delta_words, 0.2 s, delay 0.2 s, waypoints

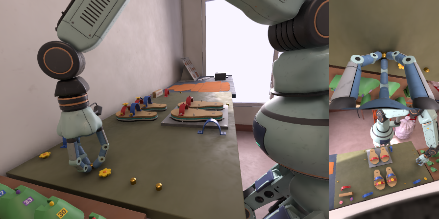R -209 239 361, 0 100 0, 81 0 -59, 10, tips 0 -15 146, 12 7 147, -9 6 145. Base. Camera 254, -2 29 96, 100 8 0

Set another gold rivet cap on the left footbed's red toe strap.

R right 5 up 15 away 5 cw 1 close 3t500502499i498498498m500500500 B500500500
